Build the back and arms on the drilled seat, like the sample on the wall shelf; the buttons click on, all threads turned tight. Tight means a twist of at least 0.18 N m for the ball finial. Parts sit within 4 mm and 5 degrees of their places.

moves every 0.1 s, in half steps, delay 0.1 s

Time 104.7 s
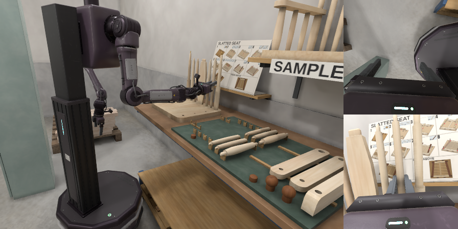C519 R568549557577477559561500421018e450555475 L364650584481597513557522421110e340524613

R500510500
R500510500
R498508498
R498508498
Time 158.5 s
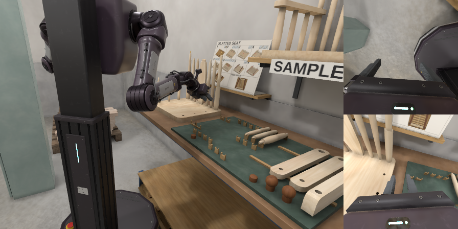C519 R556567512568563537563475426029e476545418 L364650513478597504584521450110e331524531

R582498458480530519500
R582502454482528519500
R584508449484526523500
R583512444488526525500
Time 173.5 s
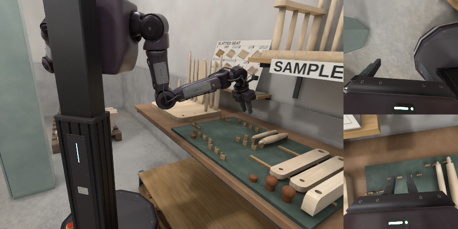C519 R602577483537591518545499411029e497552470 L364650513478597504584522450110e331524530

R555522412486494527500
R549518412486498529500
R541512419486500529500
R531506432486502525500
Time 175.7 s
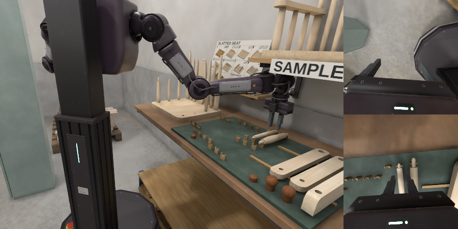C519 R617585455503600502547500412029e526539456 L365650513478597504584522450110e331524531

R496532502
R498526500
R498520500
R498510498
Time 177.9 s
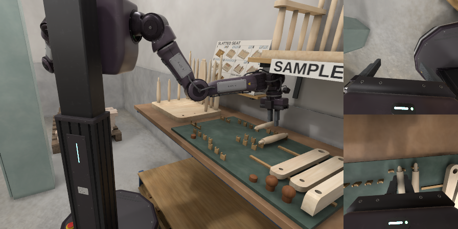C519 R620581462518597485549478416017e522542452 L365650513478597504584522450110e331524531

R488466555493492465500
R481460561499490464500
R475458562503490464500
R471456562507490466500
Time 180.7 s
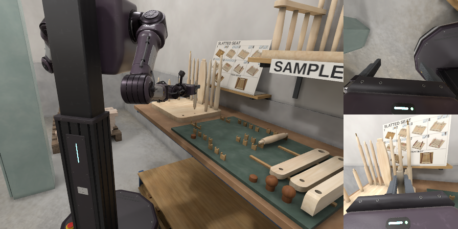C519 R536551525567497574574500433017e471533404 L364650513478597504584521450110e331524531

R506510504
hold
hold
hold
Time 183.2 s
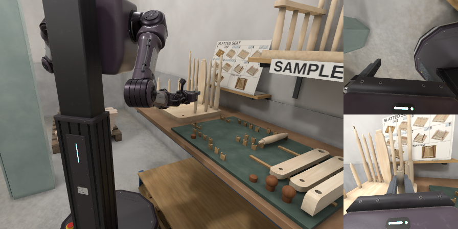C519 R537560526567497574574500433017e471536406 L364650513478597504584521450110e331524531

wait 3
R502500498500500500500
hold
hold
R500500498
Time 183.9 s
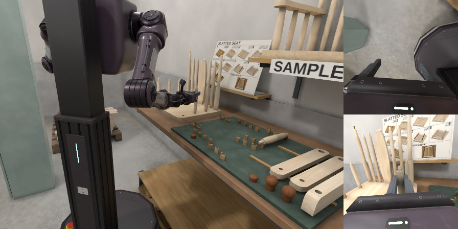C519 R537560526567496574574500433017e471536406 L364650513478597504584521450110e331524531

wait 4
R502500498500500500519
hold
hold
hold
R500500498
R500498498
hold
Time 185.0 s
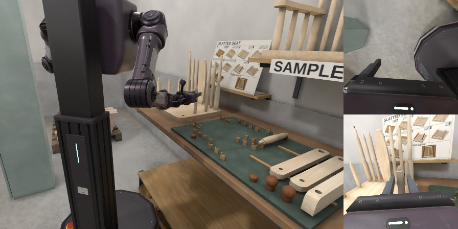C519 R537560526567496574574500433036e471536406 L364650513478597504584521450110e331524531

R489498485
R476498468
R467496455
R466492449498502502500
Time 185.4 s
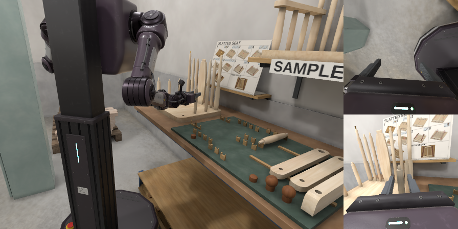C519 R534560522567496574574500433036e468531402 L364650513478597504584521450110e331524531

R480492454496504504500
R501492464492506503500
R524492472486510505500
R544492475481514509500
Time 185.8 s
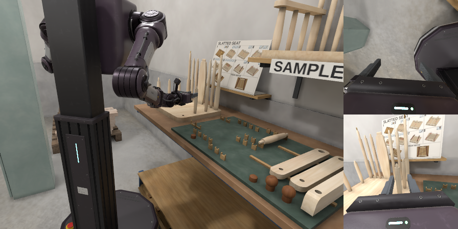C519 R531558513569502572572498431036e465524397 L364650513478597504584521450110e331524531

R556496476479518514500
R558500475476522518500
R558504475476522520500
R556510478480522522500
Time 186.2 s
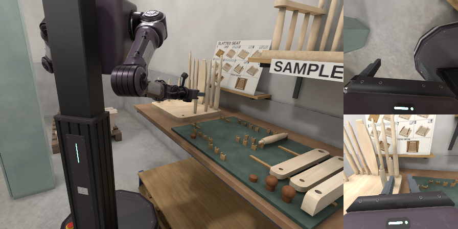C519 R543558508578521559562493422036e464526399 L364650513478597504584521450110e331524531

R552516480482522525500
R550520480484522525500
R548522480486524527500
R546524482488524529500
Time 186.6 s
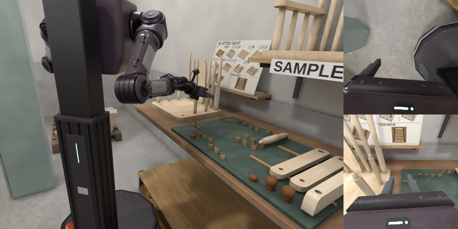C519 R555561504580543542549493413036e466536407 L364650513478597504584521450110e331524531

R543526483490522529500
R543528483490522529500
R548528480492522529500e542540555
R552528476493522532500
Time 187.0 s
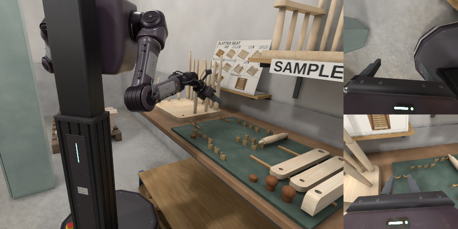C519 R564567501574563525535495407036e473546419 L364650513478597504584521450110e331524531

R561526471496520530500
R571524466496518528500
R580522456498512526500
R584518449500508520500
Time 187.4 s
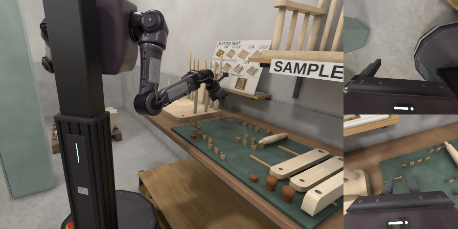C519 R579573494561578512522498403036e476554441 L364650513478597504584522450110e331524531

R585514445501502512500
R589506439500496504500
R589500437502492498500
R589496435502490496500
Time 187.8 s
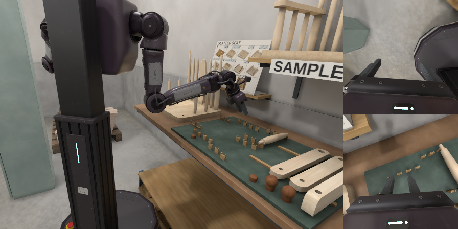C519 R598576482554583514523501403036e484555465 L364650514478597504584522450110e331524531

R586496433500488498500
R582498428498488500500
R570502427495486508500
R556504430493486517500
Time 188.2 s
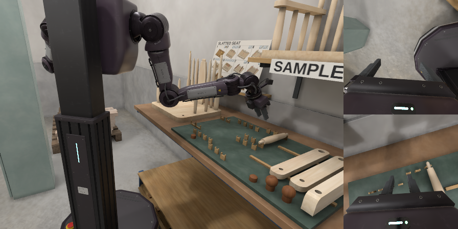C519 R616577468551584519532502405036e504550472 L364650513478597504584522450110e331524531

R541506437490488523500
R527508442488488527500
R514510447485488531500
R506510454484490531500
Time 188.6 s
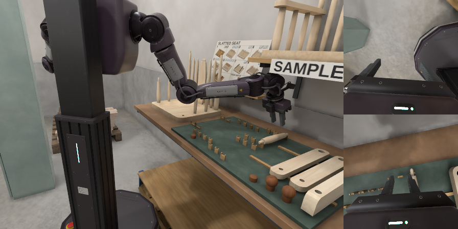C519 R624579455532593517541502409036e521542461 L365650513478597504584522450110e331524531

R499508462484492529500
R495508467484494527500
R492506475486496523500
R491502481491496517500
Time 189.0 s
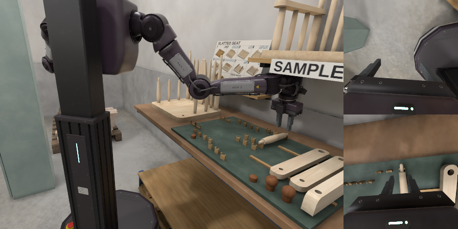C519 R624582447510599506546501411036e530535453 L365650513478597504584522450110e331524531

R495500490493498507500
R496498496498500502500
hold
hold
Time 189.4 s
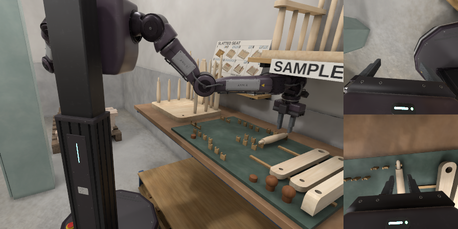C519 R624582445504600503547500412036e532534452 L364650513478597504584522450110e331524531

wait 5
R496498500
R496496500
hold
hold
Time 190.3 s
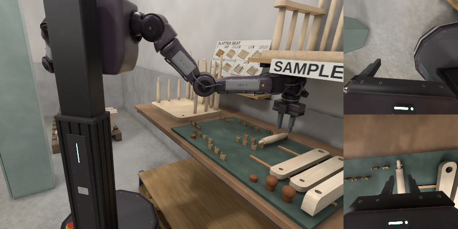C519 R624582445504600503547500412036e531534452 L365650513478597504584522450110e331524531

R496514502
R492528503
R492536501
R496534500
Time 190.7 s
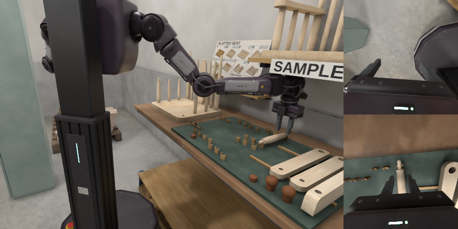C519 R623586446504600503547500412036e530535452 L365650513478597504584522450110e331524531

R496532500
R496524500
R496512500
R498502500
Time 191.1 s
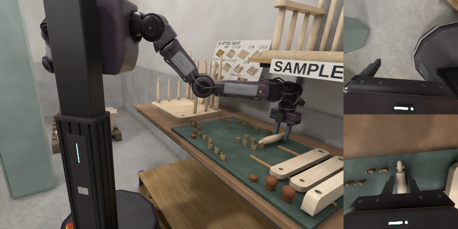C519 R622593446504600503547500412036e530535452 L365650513478597504584522450110e331524531

hold
hold
R498498498500500500464
hold
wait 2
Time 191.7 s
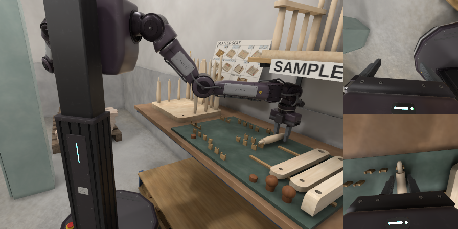C519 R623593446504600503547500412036e530535452 L365650513478597504584522450110e331524531

hold
hold
R498494500
R498476500
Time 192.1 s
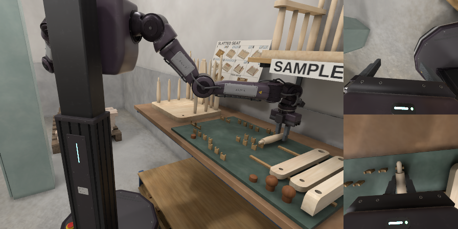C519 R623593446504600503547500412023e530535452 L365650513478597505584522450110e331524531

R496456502500498500500
R488450505498496498500
R477454508496494498500
R463468515494490496500
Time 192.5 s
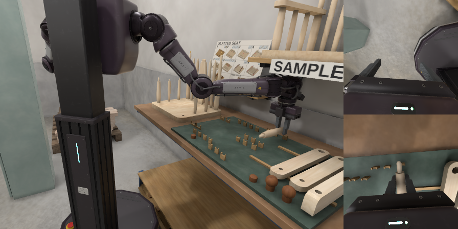C519 R620583447505600501550498413023e528537453 L364650513478597504584522450110e331524531

R448482522494486494500
R429494530493480491500
R415496537489476491500
R408498541489474489500
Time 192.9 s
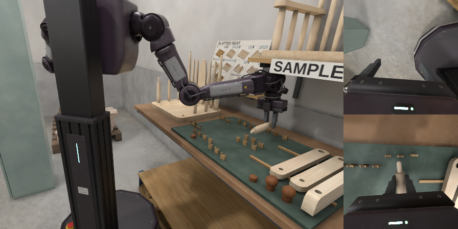C519 R606581454512599496561489422023e512548456 L365650513478597504584522450110e331524531

R408498541491474489500
R408498543491474487500
R408498545491474487500
R408498543491474487500
